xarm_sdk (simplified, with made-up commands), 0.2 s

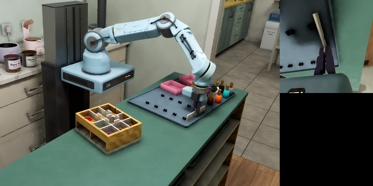R 700 -73 917, 0 0 -100, 99 -15 0, 3. Base. Camera 1105 -1252 1524, -47 78 -41, 84 54 7
arm.set_servo_cartesian([700.3, -72.7, 917.0, -180.0, 0.0, 81.5])
arm.set_gripper_position(36)
base.move(0.0, 0.0, 0.0)

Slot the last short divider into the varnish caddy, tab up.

arm.set_servo_cartesian([696.3, -78.5, 938.9, -180.0, 0.0, 81.5])
arm.set_gripper_position(0)
